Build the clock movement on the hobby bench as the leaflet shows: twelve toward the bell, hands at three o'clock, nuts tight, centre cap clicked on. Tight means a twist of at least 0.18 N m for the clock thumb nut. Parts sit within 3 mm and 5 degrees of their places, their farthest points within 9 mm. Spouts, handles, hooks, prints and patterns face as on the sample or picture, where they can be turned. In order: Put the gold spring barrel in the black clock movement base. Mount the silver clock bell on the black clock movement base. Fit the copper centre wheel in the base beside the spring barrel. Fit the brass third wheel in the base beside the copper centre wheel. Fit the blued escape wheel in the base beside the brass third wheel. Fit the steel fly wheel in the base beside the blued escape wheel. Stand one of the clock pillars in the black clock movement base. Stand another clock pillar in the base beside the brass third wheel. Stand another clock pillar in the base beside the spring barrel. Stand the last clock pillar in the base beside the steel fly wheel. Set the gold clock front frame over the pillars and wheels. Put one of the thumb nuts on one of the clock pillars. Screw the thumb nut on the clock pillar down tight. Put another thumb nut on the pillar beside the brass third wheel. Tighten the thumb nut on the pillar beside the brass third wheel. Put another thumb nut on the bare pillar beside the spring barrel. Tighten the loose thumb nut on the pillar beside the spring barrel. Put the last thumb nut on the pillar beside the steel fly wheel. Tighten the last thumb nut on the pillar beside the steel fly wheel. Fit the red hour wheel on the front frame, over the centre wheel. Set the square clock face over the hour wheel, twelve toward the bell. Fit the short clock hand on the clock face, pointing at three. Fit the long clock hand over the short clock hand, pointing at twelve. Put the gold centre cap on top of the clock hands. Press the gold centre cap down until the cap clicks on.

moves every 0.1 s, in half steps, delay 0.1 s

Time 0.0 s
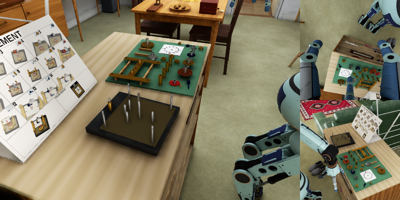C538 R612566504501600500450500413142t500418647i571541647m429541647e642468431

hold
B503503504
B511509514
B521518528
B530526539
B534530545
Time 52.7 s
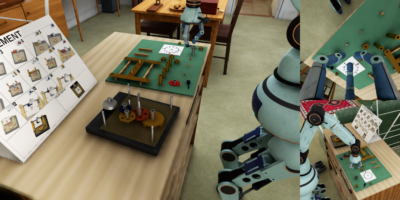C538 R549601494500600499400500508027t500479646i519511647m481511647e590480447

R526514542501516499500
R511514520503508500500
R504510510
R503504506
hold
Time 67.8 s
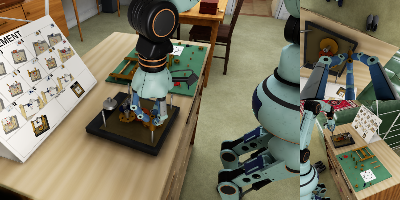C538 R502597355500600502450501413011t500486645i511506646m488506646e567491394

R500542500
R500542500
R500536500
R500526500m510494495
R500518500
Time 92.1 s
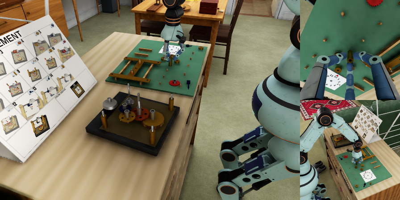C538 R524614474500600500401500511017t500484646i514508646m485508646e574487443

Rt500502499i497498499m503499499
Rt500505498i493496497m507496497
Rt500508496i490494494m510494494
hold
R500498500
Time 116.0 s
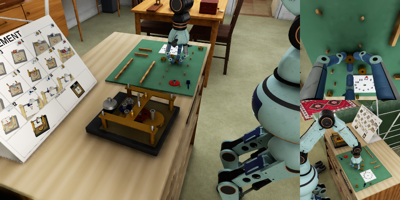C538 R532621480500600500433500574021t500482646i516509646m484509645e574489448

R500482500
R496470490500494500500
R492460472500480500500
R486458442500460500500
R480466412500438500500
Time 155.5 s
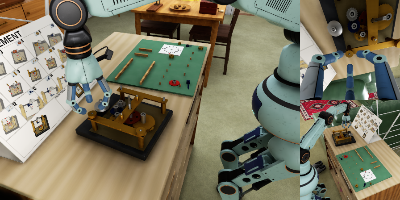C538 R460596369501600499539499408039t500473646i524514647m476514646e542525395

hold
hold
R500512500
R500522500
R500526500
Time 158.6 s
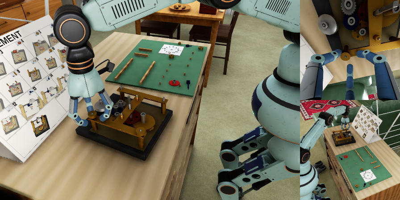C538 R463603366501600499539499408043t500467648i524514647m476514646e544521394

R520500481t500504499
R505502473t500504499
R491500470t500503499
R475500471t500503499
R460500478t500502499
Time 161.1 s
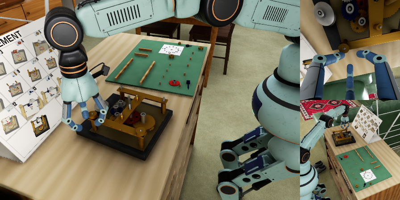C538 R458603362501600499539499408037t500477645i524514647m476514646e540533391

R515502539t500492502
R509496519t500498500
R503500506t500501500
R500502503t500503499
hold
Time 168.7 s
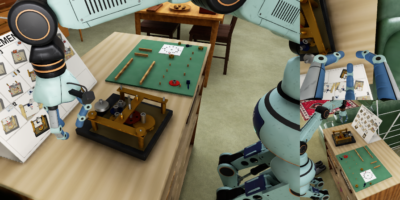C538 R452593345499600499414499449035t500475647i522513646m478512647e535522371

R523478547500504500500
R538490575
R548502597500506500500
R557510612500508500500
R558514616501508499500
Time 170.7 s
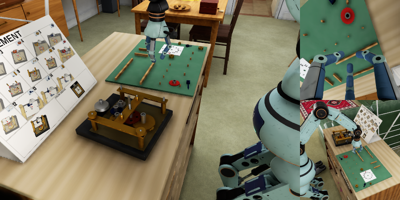C538 R509604459499600499402499481035t500475647i522513646m478512647e566488420

R558516616501508499500
R558516613501508499500
R551516600503506500500
R543518586503506500500
R528518556
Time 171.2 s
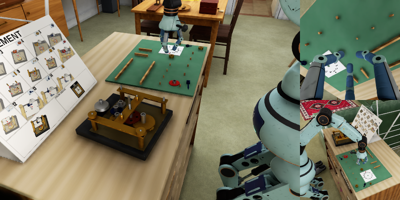C538 R524608488499600499401499488035t500475647i522513646m478512647e569493435

R515518530
R505514511
R501508504
hold
R500500500
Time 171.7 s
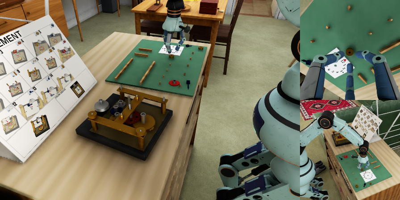C538 R527612494500600500401500489035t500475647i522513646m478512647e569496440

R500500500
hold
R500502500
R500510500
R501522499499502499500
R501532499
R500534500
R500528500
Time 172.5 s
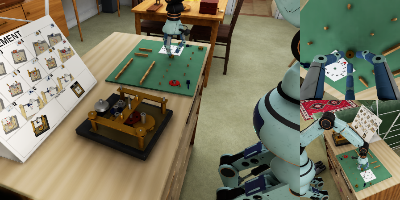C538 R527617494500600499401500490035t500475647i522513646m478512647e568499443

R500518500
R501510499
hold
R500500500
hold
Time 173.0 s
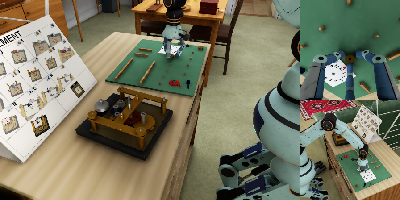C538 R527620494500600499401500490034t500475647i522513646m478512647e567500443

Rt500506500i496497501m505497500
Ri496497500
Rt500506500i496497500m505497500
Rt500502499i498499499m502499499
Rt500505498i494496497m506497497
Rt500508496i490494495m510494495
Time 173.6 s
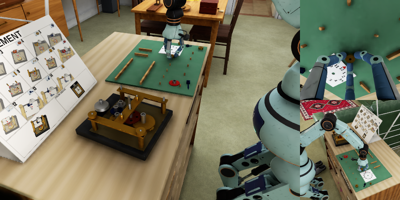C538 R527620494500600499401500490024t500481647i518510646m483510647e567501443

R500498500t500509496i489494495m511493495
R500486500
R499474496
R498462477501488499500
R494454453501472499500
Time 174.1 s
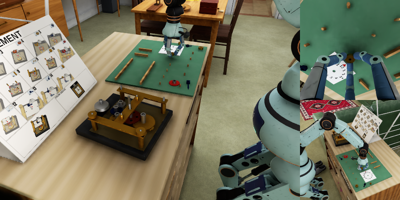C538 R527616492501600500401501486020t500482646i516509646m484509646e568497440

R488458418500452500500
R483468389499434499500
R482474379499420499500
R482478379499414499500
R483480386499410501500
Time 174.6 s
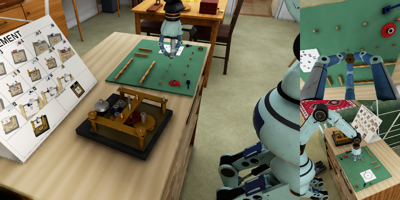C538 R523607464501600501428501430020t500482646i516509646m484509646e571485423

R483480389499408501500
R484482394499410499500
R484482394499408499500
R484482394497408500500
R484482396497410500500
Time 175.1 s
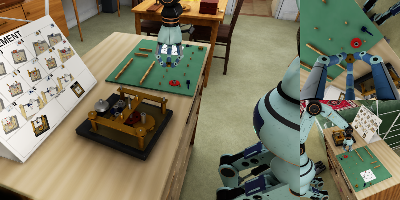C538 R519602438501600501498501400020t500482646i516509646m485509646e574480412

R484482394499410501500i491493496
R484480388499410501500
R483478381497412500500
R482480376497416500500
R483484384497428500500
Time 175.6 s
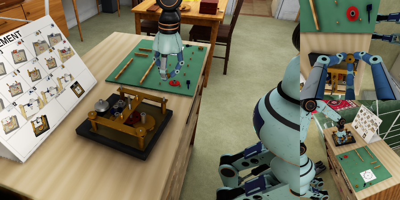C538 R514597407500600501574500432020t500482646i516509646m485509646e578476401

R486488398499444501500
R489498430499466501500
R494508464497484500500
R496510484497494500500m509493495
R497506491499498499500
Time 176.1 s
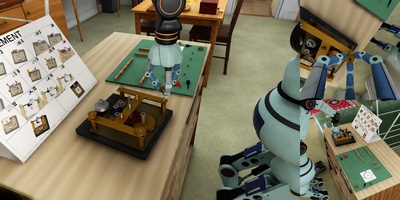C538 R512596387500600500593500464020t500482646i516509646m485509646e577476394

hold
hold
R500500503499500501500
hold
R500500500
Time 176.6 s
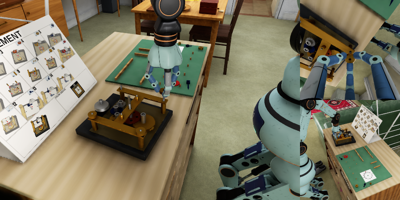C538 R511597387500600499594500465020t500482646i516509646m485509646e576477394

hold
R501506499503500500500
R501512499504500499500
R501514499504500499500
R501514499
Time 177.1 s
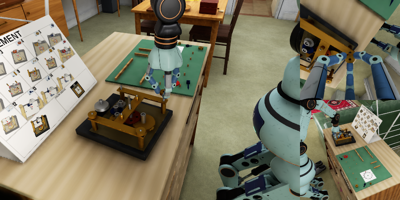C538 R512599387501600502594500465020t500482646i516509646m485509646e575477394

R501512499501500499500
R500510500i490494495m508492495
R499510501
R500510500
R500510500
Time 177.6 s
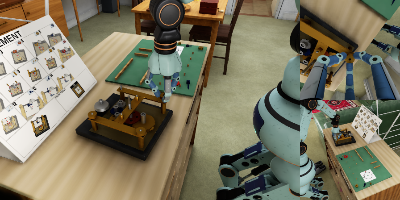C538 R512601387501600502594500465020t500482646i516509646m484508646e573478393

R500510500500506500500
R500508500500540500500
R499502501500578500500
R499500501500596500500
R499500501500596500500
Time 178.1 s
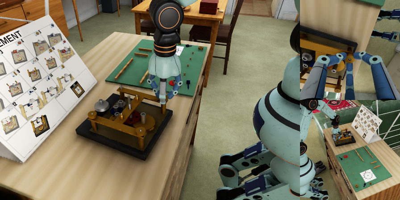C538 R512603387502600502567500426020t500482646i516509646m484508646e571479393

R499500501500598500500
R499500501500598500500
R499500501499598499500i491493495m509493495
R499500501499598499500
R499500501500596500500
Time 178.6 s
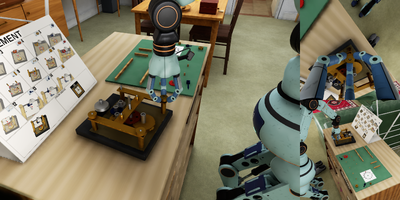C538 R512603387503600500490500400020t500482646i516509646m484508646e571479394

R500500503500590500500
R500500503500556500500
R500500500500520500500
R500500500
hold
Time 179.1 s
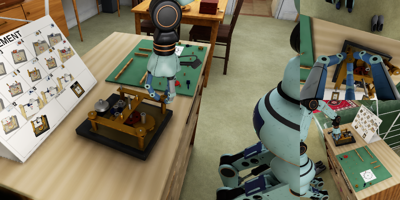C538 R512603387502600499442500419020t500482646i517508646m485509646e571479394

Rt500506497i492495496m506494497
Rt500502499i497498499m502498499
Rt500499500i501501500m499501500
Rt500497500i503502500m497502500
Rt500495500i504502500m496502500
Rt500491500i507505500m492504500
Rt500493500i505504500
hold
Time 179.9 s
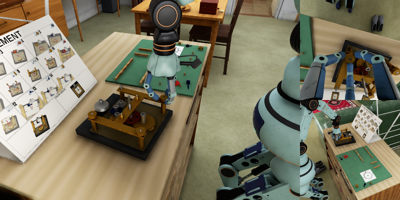C538 R512603387502600499442500418035t500474646i522512646m479512646e571479394

R499500499
R492500488
R488500476
R501500469500496500500
R514500468500492500500
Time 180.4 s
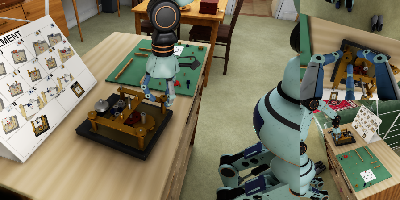C538 R510603384502600499442500418041t500471647i524514646m476514646e570480393

R511500468500492500500t500505499
R499500470499490501500t500506499
R484502477499490501500t500505499
R472500488500490500500t500504500
R466500502500490500500
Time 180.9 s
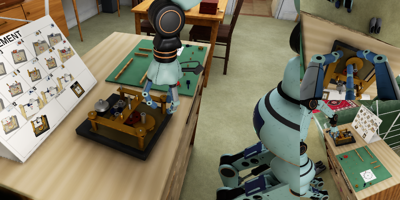C538 R510603376502600499450500414039t500474646i524514646m476514646e569480390

R466502516500488500500
R475502526500490500500t500497501
R486502532500490500500t500495501
R503500530500490500500t500495501
R518500522500490500500t500494501
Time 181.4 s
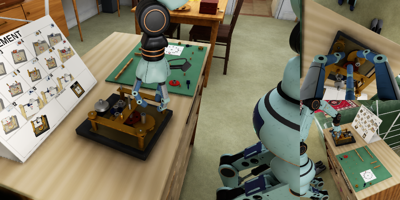C538 R504603381503600499458500409038t500475646i524514646m476514646e566482392

R529500511500490500500
R537500498500490500500t500497500
R541500485500490500500t500499500
R537500475500490500500
R522500471500492500500t500505499
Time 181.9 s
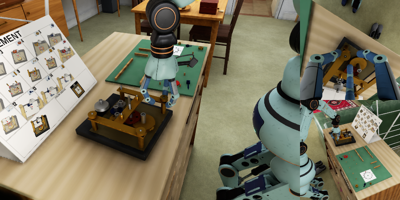C538 R512603382502600499467500405044t500467648i524514646m476514646e572479392

R505500470499492499500t500506499
R489500474499490499500
R476500481500490500500t500504499
R465500492500490500500t500503499
R459502506500488500500
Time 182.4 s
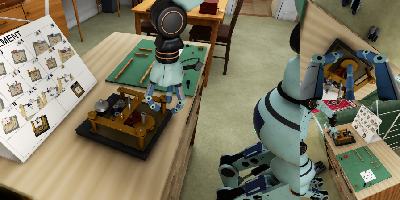C538 R512603376503600500475500403039t500475646i524514646m476514646e569480390

R467502520500488500500t500498501
R479502528499490501500t500496502
R496500528499490501500t500496502
R512500524500490500500t500495501
R526500516501490501500
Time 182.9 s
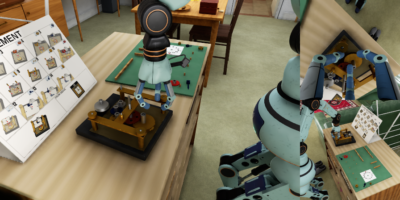C538 R506603380503600499484500401039t500474647i524514646m476514646e567482392

R537500509501490501500t500497500
R545500498501492499500
R541500485500492497500
R527500477500490500500t500504499
R513500473500490500500t500505499
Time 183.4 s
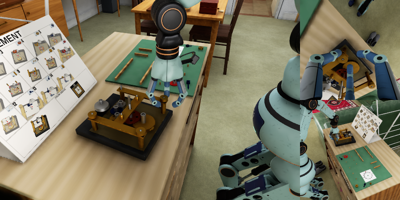C538 R515603382503600500493500400044t500467647i524514646m476514646e572479392

R496500473500490500500t500505499
R482500476500490500500t500505499
R471500484499490499500
R459500495500490500500t500501500
R463502510500490500500
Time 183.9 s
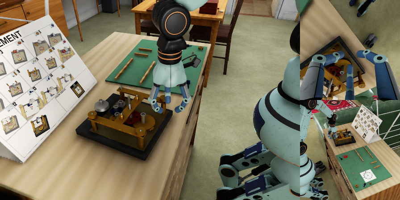C538 R514603376503600500503500400038t500476645i524514646m476514646e571479390

R473502521499490501500t500496501
R489500527499490501500t500496502
R503500530500490500500t500495502
R515500533500490500500
R522500535500492500500t500497501
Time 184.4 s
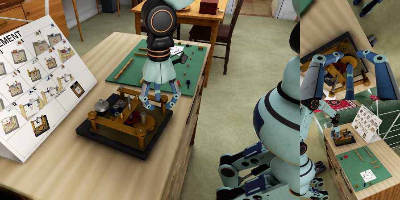C538 R508603382503600500513500401040t500473647i524514646m476514646e569480392

R521500527500496500500
R512500516t500500499
hold
R500500503t500501499
R500500500500498500500
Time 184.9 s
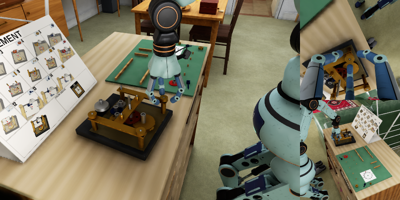C538 R512603386503600500516499401041t500471647i524514646m476514646e571479394

R500500500
hold
R500500497
R503500486
R508500476
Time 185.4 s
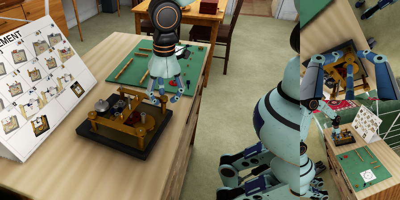C538 R512603386503600500517499401041t500472646i524514646m476514646e571479393

R519500479
R531500487
R529500484t500506499
R518500475
R499500470t500505499
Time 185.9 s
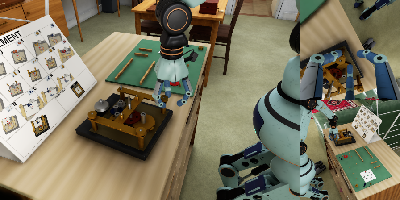C538 R517603381502600500517500401041t500471647i524514646m476514646e574478392

R484500471
R467500479500500500500
R458502490
R460502505t500497501
R468502519t500496501
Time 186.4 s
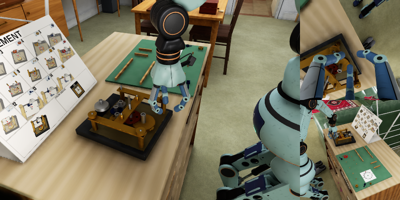C538 R512603376503600501516500401037t500477645i524514646m476514646e571480390

R485500528t500496501
R501500530t500495501
R518500524t500496501
R531500518t500496501
R542500510
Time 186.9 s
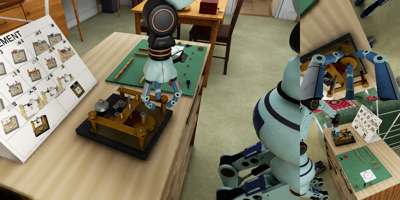C538 R510603382502600500517500401042t500469647i524514646m476514646e571480392

R542500498
R532500484t500505499
R518502475t500506499
R499500470
R484500471t500504499
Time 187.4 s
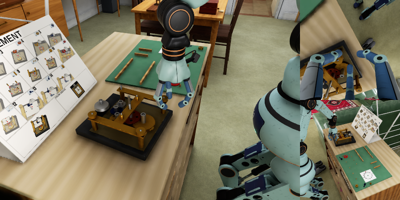C538 R518603379503600500517500401041t500471647i524514646m476514646e574478391

R469500479t500503499
R456500489
R459502506t500497501
R468502519
R485500525t500496501
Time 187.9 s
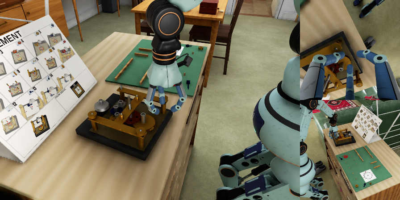C538 R509603377503600500516500401038t500476645i524514646m476514646e568481390

R501500527t500495502
R516500526t500496501
R531500521t500496501
R544502511
R544500497
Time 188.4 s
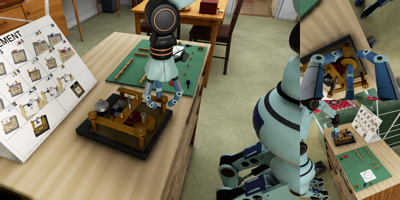C538 R512603383503600500517500401044t500467648i524514646m476514646e572479393

R532500484t500504499
R516500476t500505499
R498500472t500504499
R484500471t500504499
R469500477t500504499
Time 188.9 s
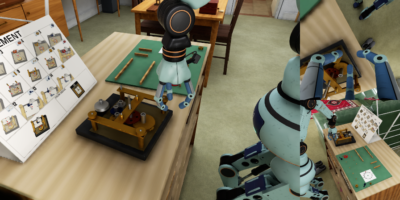C538 R517603379503600500516500401042t500470647i524514646m476514646e574478391

R455500488
R457502505
R467502520t500496501
R484500526t500496501
R501500530t500495502
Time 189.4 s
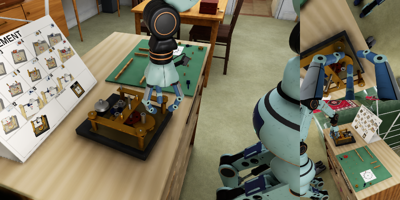C538 R508603378503600500516500401038t500476646i524514646m476514646e568481391

R513500534t500496501
R519500537
R519500529
R512500516t500501500
hold
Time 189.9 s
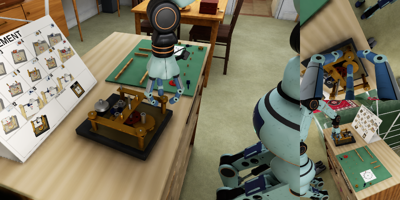C538 R511603386503600500517499401041t500470647i524514646m476514646e571480393

hold
hold
Rt500506500i496498501m504498501
R500502503t500513500i490495501m509495501
Ri490494500m510494500
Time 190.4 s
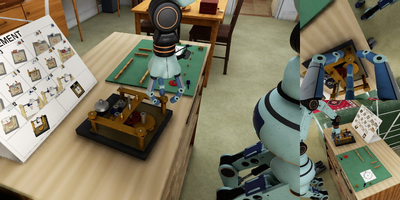C538 R512604387503600500517500401032t500477647i521512647m478513647e571479394

Rt500506500i494497500m505497500
Rt500502499i498499499m502499499
Rt500508496i491494495m509495495
Rt500514493i483490490m517490491
R500500500500508500500t500518490i478487486m521488487
R501500499500548500500t500520489i476486484m524486485
R501498499500590500500t500521489i475485483m524486484
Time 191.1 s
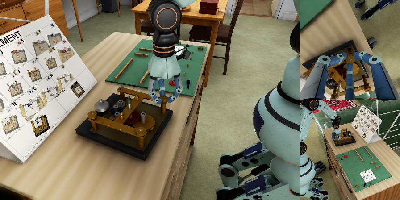C538 R512604387503600500510500400019t500484646i516509646m485509646e571480394

R501498499500606500500t500522488i473485482m525485483
R501498499500606500500i472486481m523481482
R500498500499604499500i473486482m519477483
R499498501499600499500t500517491i481489488m509479490
R499498501500594500500t500515492i483491490m506480492
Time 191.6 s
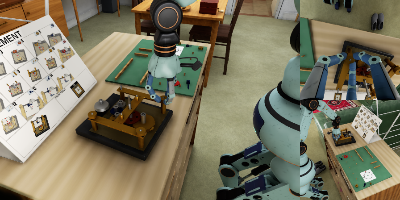C538 R512604387502600498424500435018t500483646i515508646m491514645e571479394

R500498500500590500500t500516492i482490490m506479492
R501498501500586500500t500520490i480489488m510478490
R501498501500582500500t500523487i477487484m514476486
R501498501500576500500t500524487i475487483m514475485
R501498501500574500500t501523487i476488484
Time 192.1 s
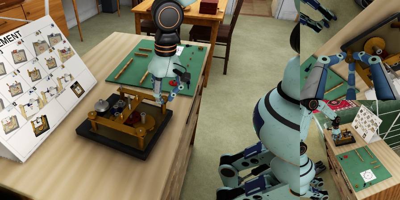C538 R512604387500600498400500510018t500482647i514507646m489513645e572479394

R501498501500568500500m513474485
R501498501499566501500
R501498501499562501500t501523487i476489484m512473485
R503498500500554500500
R503498500500532500500t501525487i475492485m511470485
